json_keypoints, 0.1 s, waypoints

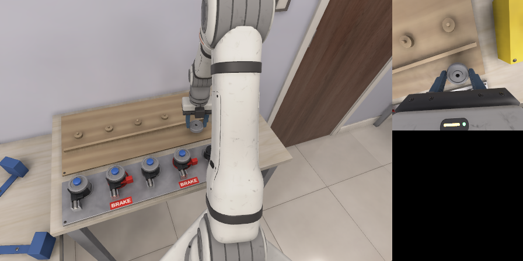R 414 -318 932, 0 0 -100, -65 -76 0, 54. Base. Camera 50 155 1594, 39 -52 -76, -74 -66 6
{"arm": {"points": [413.8, -319.0, 1052.3, 437.8, -290.5, 932.3, 389.3, -346.4, 932.2]}, "base": [0.0, 0.0, 0.000]}

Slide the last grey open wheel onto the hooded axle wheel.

{"arm": {"points": [339.2, -290.4, 1099.6, 359.7, -266.7, 979.5, 317.4, -314.5, 979.8]}, "base": [1.0, 0.0, 0.000]}
